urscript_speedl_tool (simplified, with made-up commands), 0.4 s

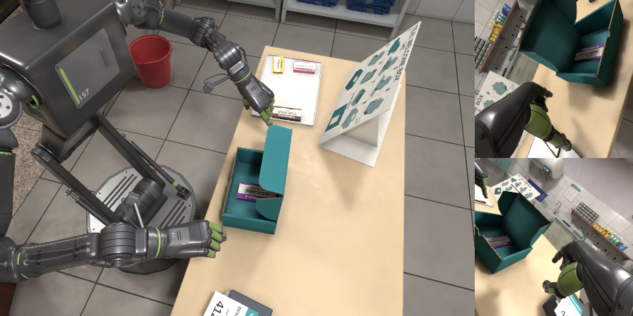R -58 786 287, 41 91 8, 88 -42 20, 27, tips 15 18 124, 15 76 125, 6 44 75, -10 40 66, -21 39 59. L 73 849 721, 21 97 13, -66 4 75, 69, tips 15 12 123, 15 -101 125, 6 -44 74, -10 -41 66, -21 -39 60. Base. Camera 1759, 0 83 55, 100 0 0

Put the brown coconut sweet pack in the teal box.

right: speedl(in_tool([0.000, 0.000, 0.000, 0.00, 0.00, 0.00]), a=5)
right: rq_move(185)
right: set_thumb([0.000, 0.000, 0.000])
right: set_index([0.000, 0.000, 0.000])
right: set_middle([0.000, 0.000, 0.000])
right: set_ring([0.000, 0.000, 0.000])
right: set_little([0.000, 0.000, 0.000])
left: speedl(in_tool([-0.155, 0.007, 0.057, -0.18, 0.06, -0.67]), a=5)
left: rq_move(72)
left: set_thumb([0.000, 0.000, 0.000])
left: set_index([0.000, 0.000, 0.000])
left: set_middle([0.000, 0.000, 0.000])
left: set_ring([0.000, 0.000, 0.000])
left: set_little([0.000, 0.000, 0.000])
set_base([0.000, 0.000, 0.000])
